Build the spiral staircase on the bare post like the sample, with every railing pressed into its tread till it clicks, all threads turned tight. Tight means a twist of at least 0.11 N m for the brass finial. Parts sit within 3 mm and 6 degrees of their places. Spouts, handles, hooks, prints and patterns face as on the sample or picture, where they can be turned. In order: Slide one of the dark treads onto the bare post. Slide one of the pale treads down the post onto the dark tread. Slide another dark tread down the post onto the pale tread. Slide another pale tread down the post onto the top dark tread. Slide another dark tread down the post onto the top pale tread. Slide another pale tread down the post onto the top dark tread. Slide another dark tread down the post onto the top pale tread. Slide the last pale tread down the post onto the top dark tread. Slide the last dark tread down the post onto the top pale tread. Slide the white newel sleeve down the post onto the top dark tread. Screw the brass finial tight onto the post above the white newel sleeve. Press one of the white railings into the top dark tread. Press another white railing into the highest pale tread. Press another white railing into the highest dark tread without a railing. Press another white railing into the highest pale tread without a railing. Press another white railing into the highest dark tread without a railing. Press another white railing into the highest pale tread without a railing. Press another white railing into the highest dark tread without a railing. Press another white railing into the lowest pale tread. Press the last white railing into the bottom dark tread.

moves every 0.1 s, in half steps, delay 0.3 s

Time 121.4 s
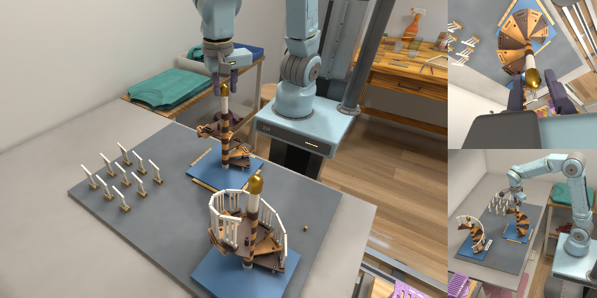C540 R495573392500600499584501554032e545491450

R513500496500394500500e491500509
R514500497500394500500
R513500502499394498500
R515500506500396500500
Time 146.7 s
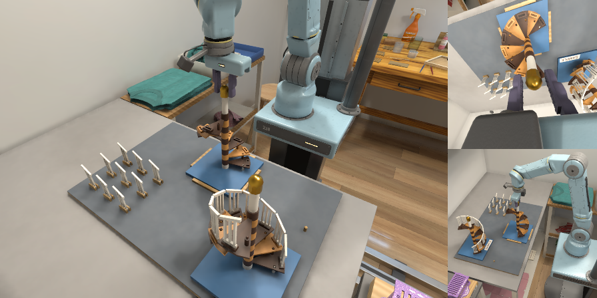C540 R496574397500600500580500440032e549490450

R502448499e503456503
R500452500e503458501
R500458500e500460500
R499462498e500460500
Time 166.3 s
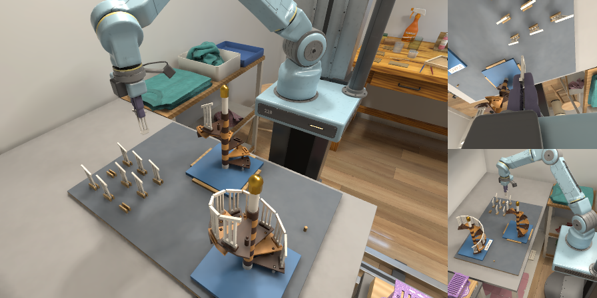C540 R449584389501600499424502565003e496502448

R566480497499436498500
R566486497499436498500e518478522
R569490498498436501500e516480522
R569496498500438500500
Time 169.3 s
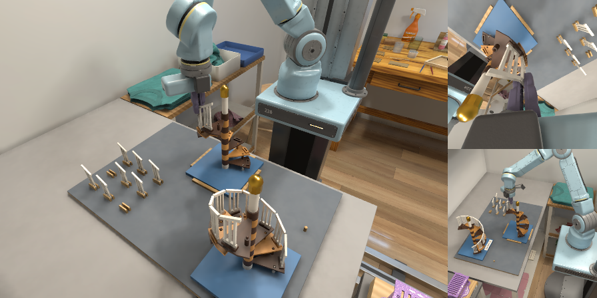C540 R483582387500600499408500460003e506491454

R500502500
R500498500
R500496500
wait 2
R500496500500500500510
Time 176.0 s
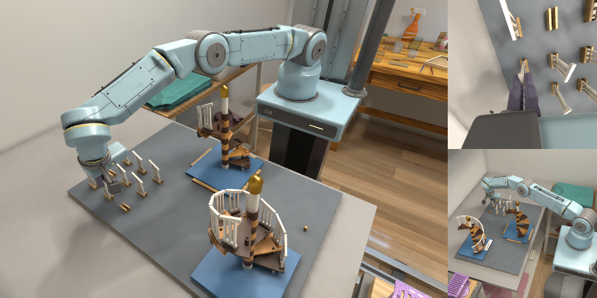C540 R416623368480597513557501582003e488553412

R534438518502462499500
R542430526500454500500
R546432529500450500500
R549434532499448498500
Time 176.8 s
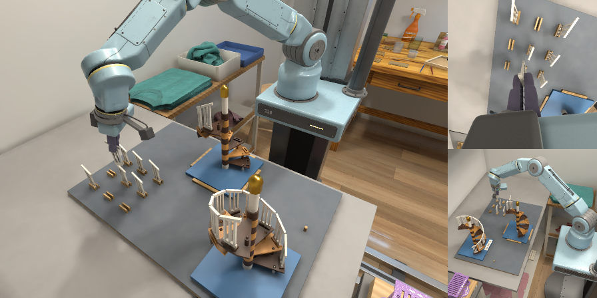C540 R431598377475597500503501600003e494513431

R553452539499444498500e521444577
R558456540500442500500e525450574
R561460539500442500500
R563466536500442500500
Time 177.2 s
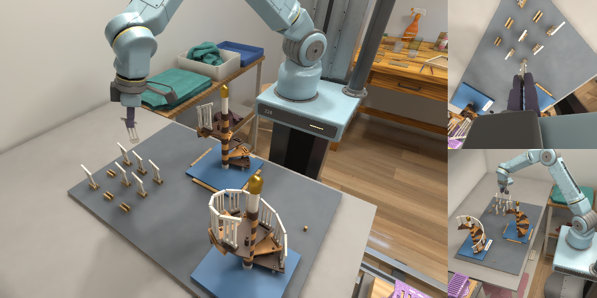C540 R443586385477597490462501592003e500498446

R564470535499442498500
R570478532501442497500
R572488527502442499500
R578498518500442500500e514486548
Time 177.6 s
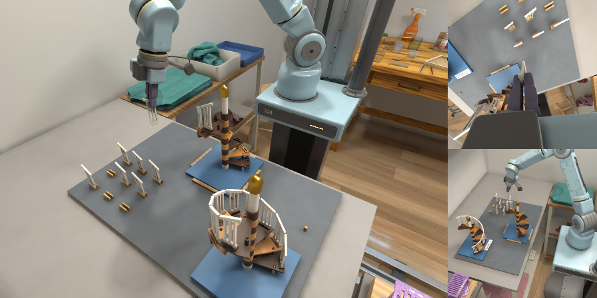C540 R457578393483597481426500567003e506489461

R577508510499444498500
R570522500499452498500
R560532491499462498500
R539532491500476500500
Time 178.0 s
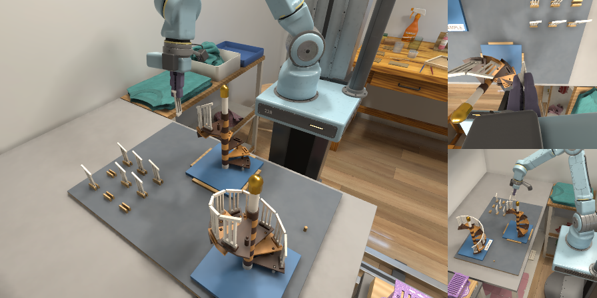C540 R473577398492597476405500530003e510485471

R520526496500488500500
R508514497
hold
hold
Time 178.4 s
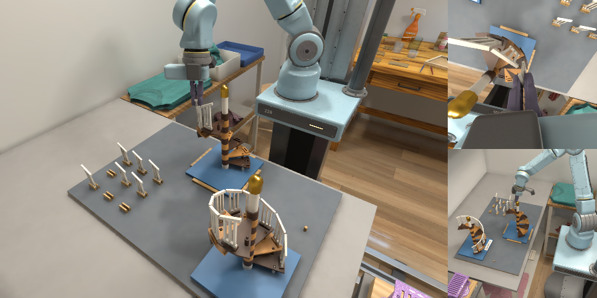C540 R482583396497597475401500511003e508487471

R498504501
R497508499501500502500
R497508499
R500506500
R500506500
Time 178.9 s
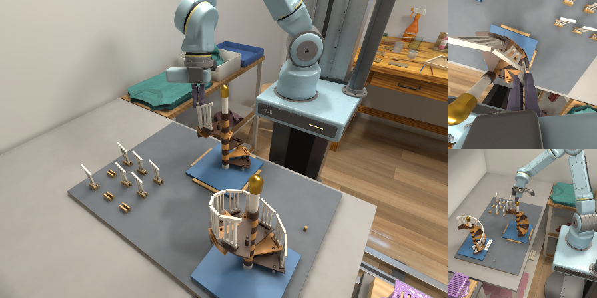C540 R482584396497597475401500510003e508487470

R500506500
R500504500
R500502500
hold
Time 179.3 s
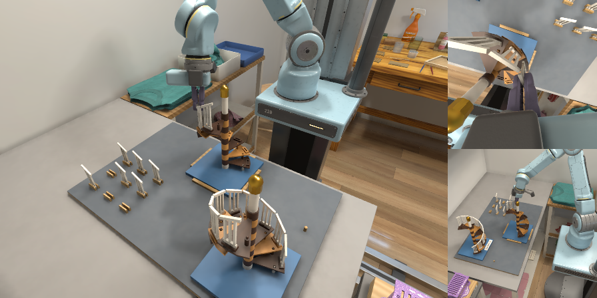C540 R482586396497597475401499510003e507488469

hold
R500506500
R500512500
R500514500
R500518500
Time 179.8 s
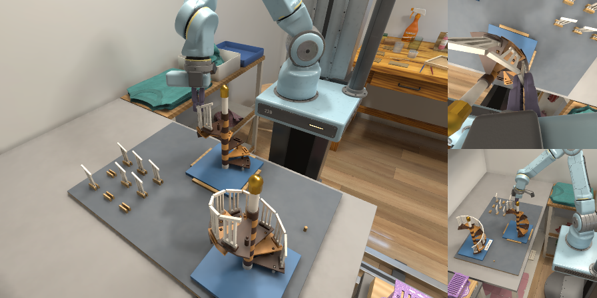C540 R482586396497597475401499510003e507488469

R500520500
hold
R500512500
R500506500
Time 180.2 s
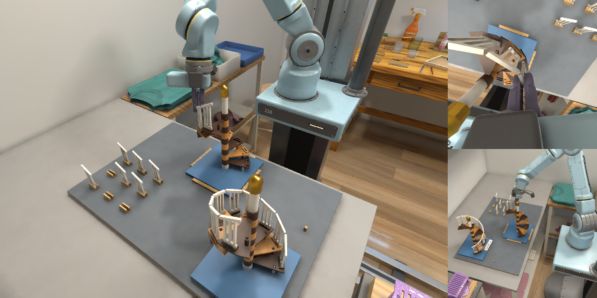C540 R482587396496597475401499510004e507488469

R500500500
R500496500
R500494500
hold
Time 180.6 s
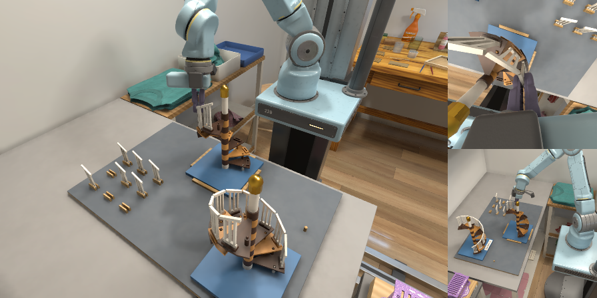C540 R482587396497597475401499510003e507488469

hold
R500496500500500500510
R500496500500500500508
hold
hold
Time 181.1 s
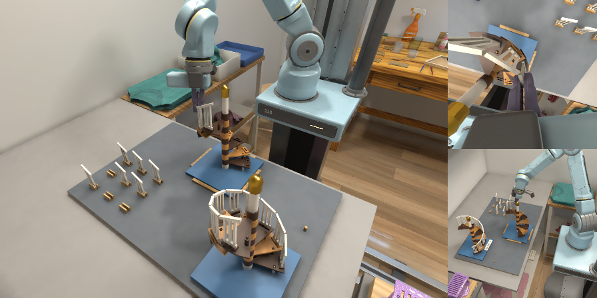C540 R482587395497597475401499510005e507488469

hold
hold
R503492501
R506482500
R506470500
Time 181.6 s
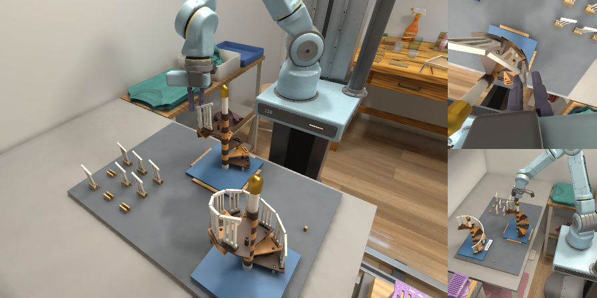C540 R482586396497597475401499510014e507488469

R500464500502504499500
R492466503502514499500
R484474503502524499500
R472482505504540501500e516490486
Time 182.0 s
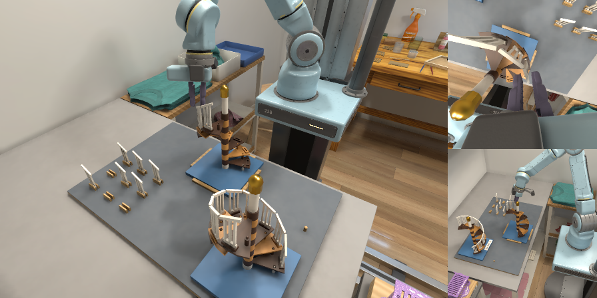C540 R483580396496597476401499511014e510485470

R462486506508554497500
R455492504508562497500
R453498503508568497500
R454506501507568496500
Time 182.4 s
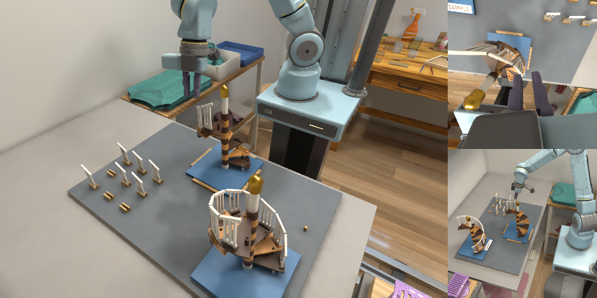C540 R477576397491598481408499539014e514483468

R453512499505568496500
R454518494505566496500
R455524492504566494500
R456532487504566492500e462536462
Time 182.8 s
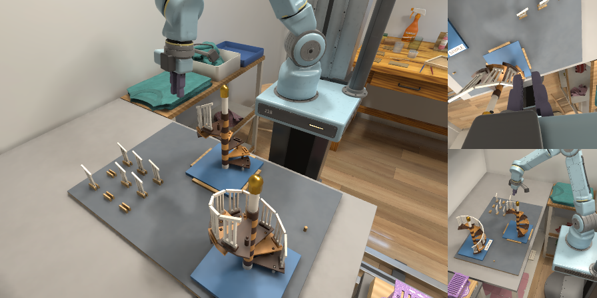C540 R467577397487599491438499579014e514484459

R457538485502564493500
R460546482503562495500
R463554478501560496500
R468562473498558494500
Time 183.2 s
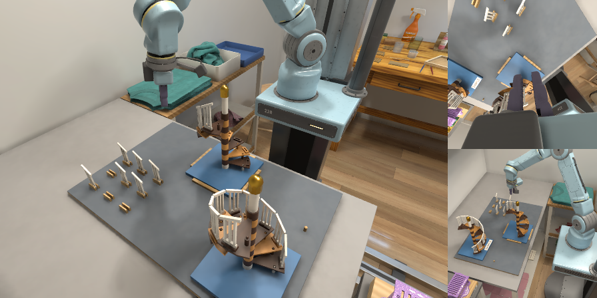C540 R458584395490600499483499599014e506491450

R472566472498554494500
R477574468498550494500
R480580465499548496500
R487578468499540496500e469560464
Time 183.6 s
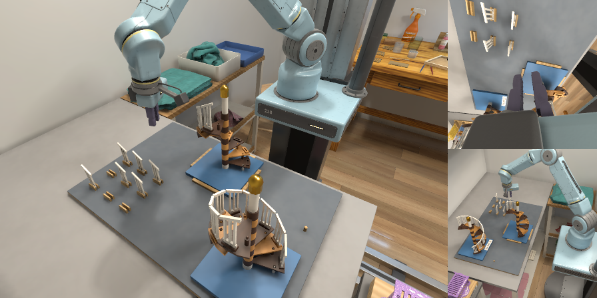C540 R450597389495600502526499596014e498502440

R495568472497530499500
R498548482497518499500
R501532489500510500500
R499514498500504500500
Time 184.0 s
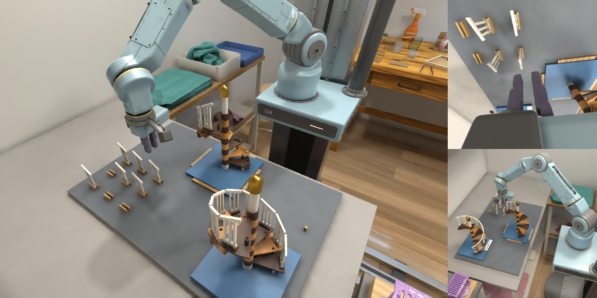C540 R447613383499600502554499584014e492515432

R500504500
hold
hold
R500508500
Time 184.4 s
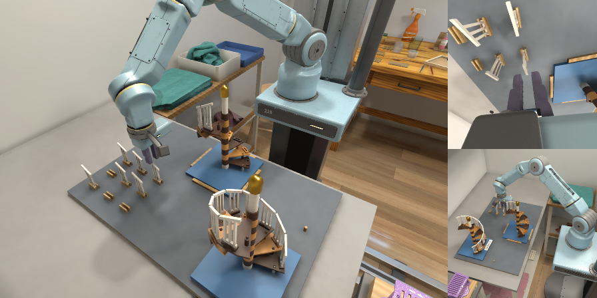C540 R447617381499600502558499582014e491518430

R500518500498500501500
R502530499496500499500
R503532503496500499500
R501526504
R501518504
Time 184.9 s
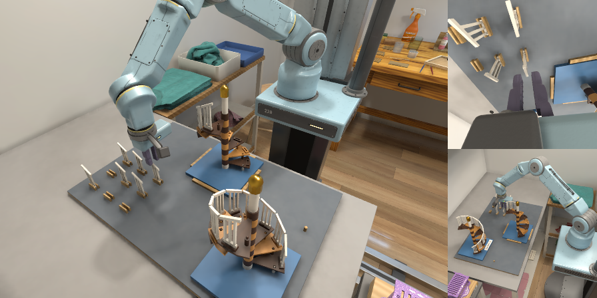C540 R448620381499600501558500582014e490519430

hold
hold
R500500500
R500500500500500500486
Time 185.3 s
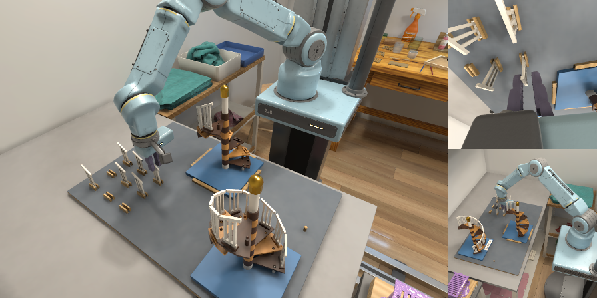C540 R448625382500600499558501582014e489521429

hold
hold
hold
hold
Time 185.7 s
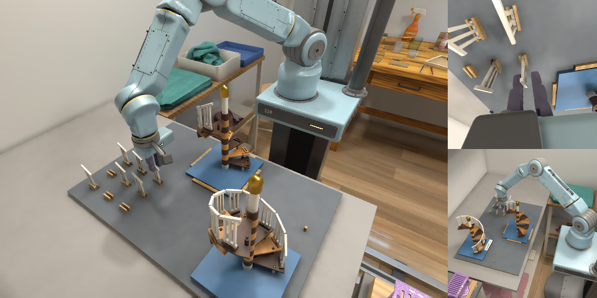C540 R448625382500600499558501582005e489521430

hold
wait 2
R500490500
R500478500
R497466505500496500500
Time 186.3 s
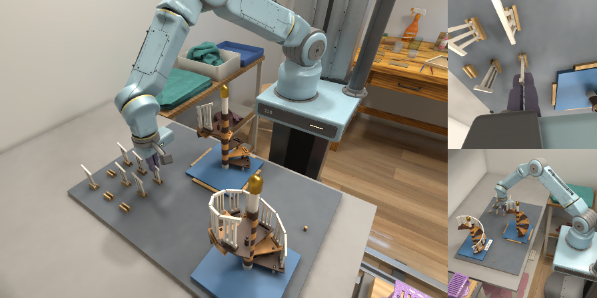C540 R448625382500600499558501582003e489521429

R496460514500492500500
R497446528500484500500
R499434542500476500500e509454552
R505426553500466500500
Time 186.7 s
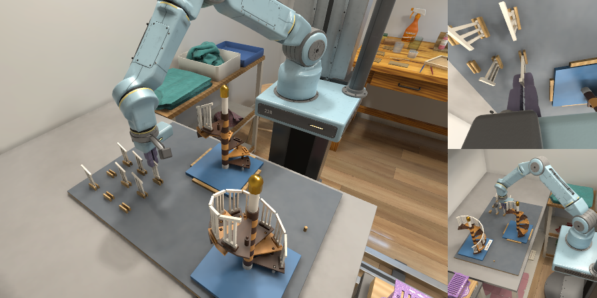C540 R448619383499600499555501583003e491517432

R514428561500460500500
R526434559499456498500
R534442558499454498500
R543450553500450500500
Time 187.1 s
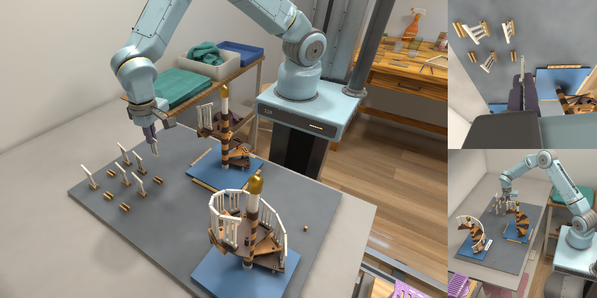C540 R449604394499600499534501594003e494505444

R551456546500448500500
R556466536499446498500
R558474529499442498500e531466542
R561480520500440500500e528472535
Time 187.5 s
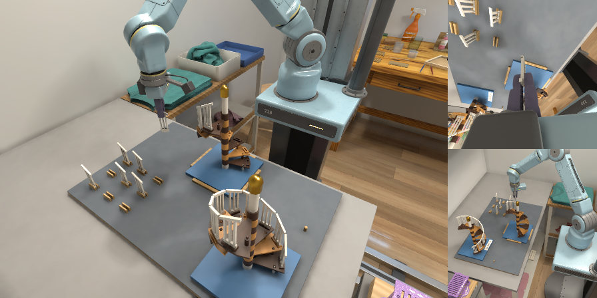C540 R458592405499600498498502600003e502494456

R564486508500440500500
R566494495501440497500
R561498488499442498500
R554504480500448500500
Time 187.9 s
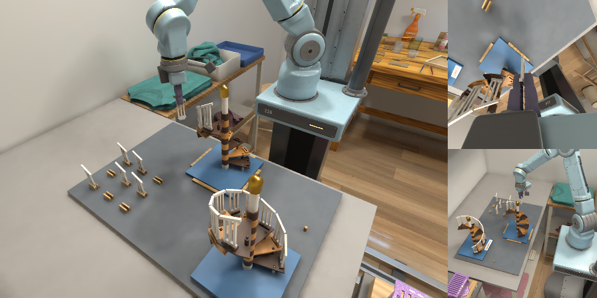C540 R471587410500600498454502589003e509487464

R545508477500458500500
R529510480500472500500
R516510486500484500500
hold
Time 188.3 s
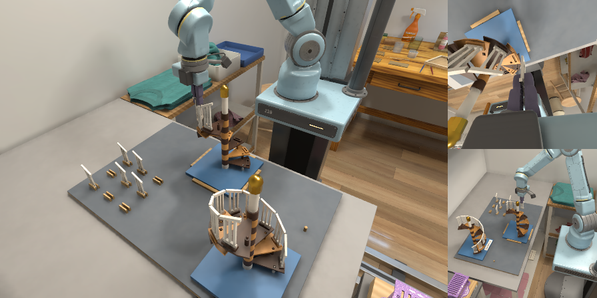C540 R483588406501600499424502565003e511485463

R501502497
hold
hold
R499502498500498500500
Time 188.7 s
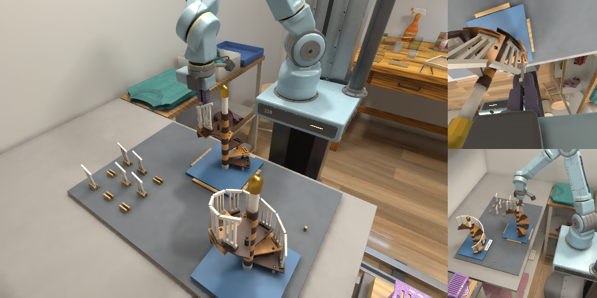C540 R485589404501600499420502559003e511486461

R499504498501498502500
R497506499
R500508500501500502500
R500508500
R500506500
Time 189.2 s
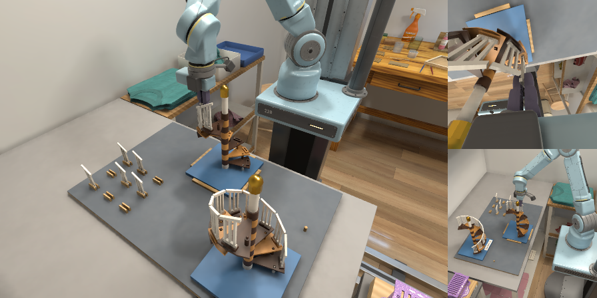C540 R485590404500600499419501559003e511486461

hold
R500502500
hold
hold
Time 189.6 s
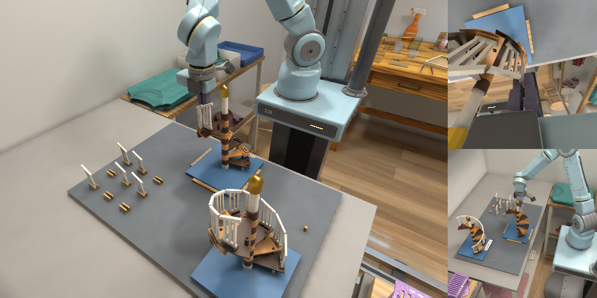C540 R485591404500600499419500559003e510486460

R500506500
R500510500
R500514500e488508502
R500518500
hold
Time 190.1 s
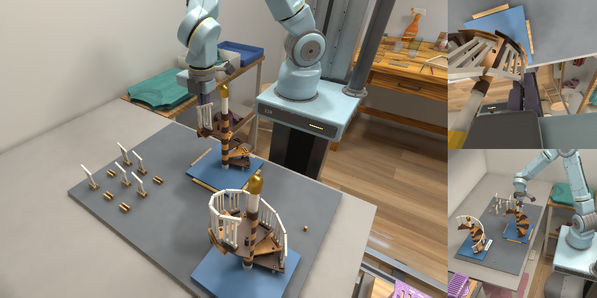C540 R485592404500600499419500559003e510487460

hold
R500512500
R500506500
R502500499
R502496499
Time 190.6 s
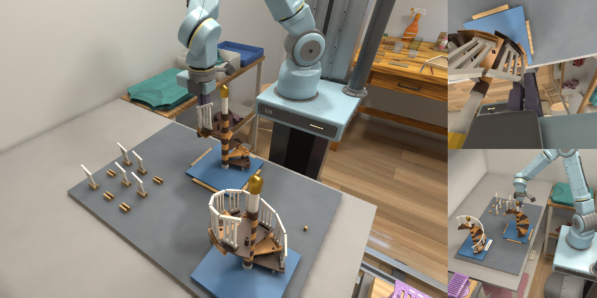C540 R485592404499600499419500559004e509487460

R502494499
hold
hold
hold
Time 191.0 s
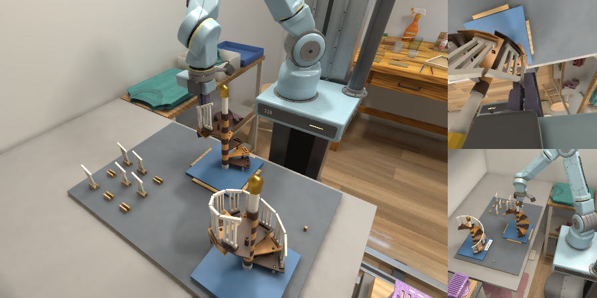C540 R485592404500600499419500559003e510487460

R498498501500500500510
R498498501500500500508
hold
hold
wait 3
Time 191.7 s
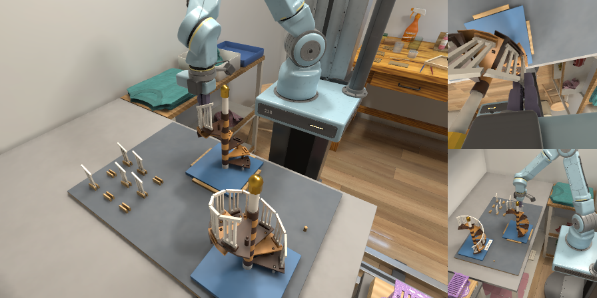C540 R485592403500600499419500559003e509487460

hold
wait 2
R504490499
R505478496
R505462496
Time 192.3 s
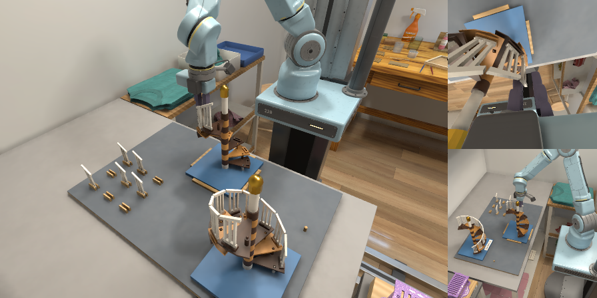C540 R485591404500600499419500559014e510487461

R501452497500502500500
R489452499500510500500
R477462499500522500500
R457482497500538500500
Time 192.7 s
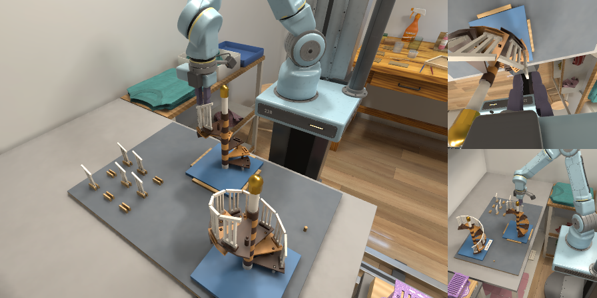C540 R486584403499600499419500559014e514483462

R444500496500552500500
R432520493500558500500e461528484
R429532490500560500500e453536480
R430540487500560500500e453540472
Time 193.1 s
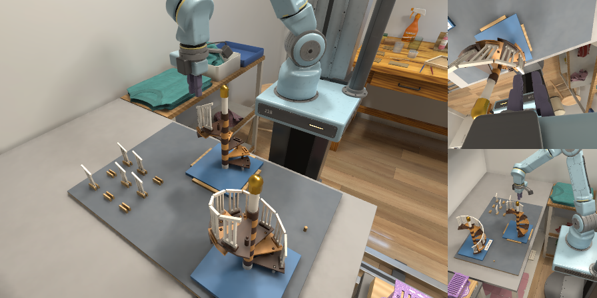C540 R477579403499600499438500579014e514484461

R432546485501560502500e455542466
R434550484501558502500
R435554484501556502500
R436556479501554502500
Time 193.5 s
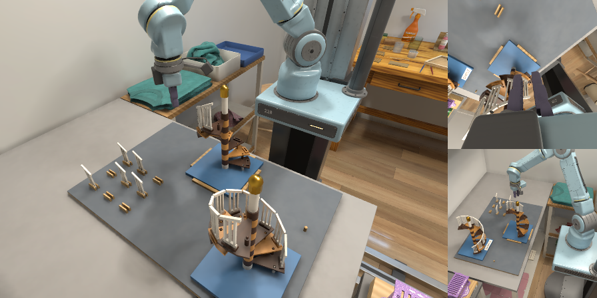C540 R462588400499600500479500598014e504492455

R436560479501554502500
R434564480500554500500
R436564479498552501500
R442562479499546503500
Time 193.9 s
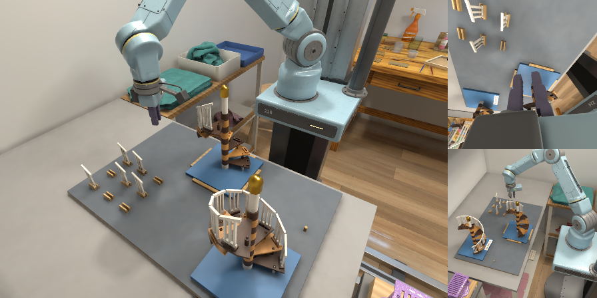C540 R448600396499600501521499598014e494504446

R451556485501536502500
R467542490501524502500
R482528496500514500500
R493514498
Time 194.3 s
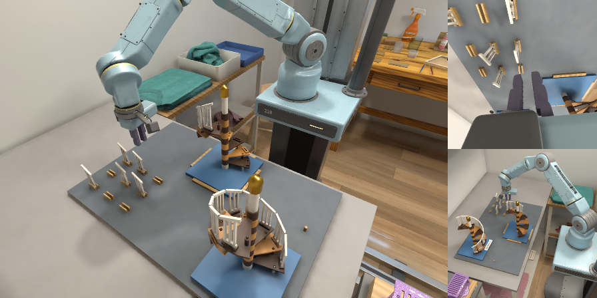C540 R436613392499600501552500585014e487518438

hold
hold
hold
hold
